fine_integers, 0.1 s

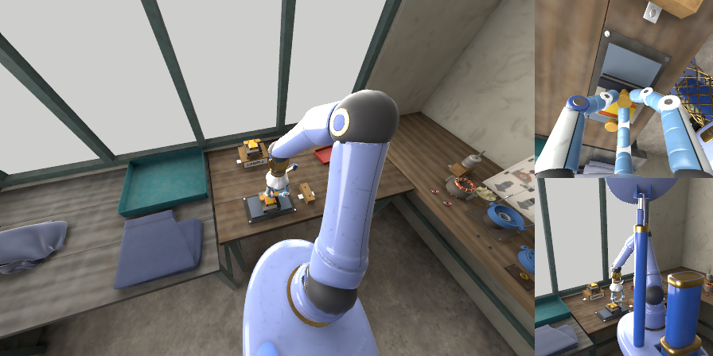R 441 57 88, 1 0 -100, -100 -1 -1, 19, tips 0 -17 146, 16 9 146, -15 9 146. Base. Camera 15 143 755, 61 -7 -79, -11 -99 0
44125,5718,8813,-22344,22019,-129,1922,0,-1673,14637,1600,920,14570,-1527,884,14647,0,0,0

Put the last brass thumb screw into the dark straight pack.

44123,5702,8893,-19620,24491,-134,415,-100,-423,13985,106,67,13723,-3,73,13810,-21,3,0
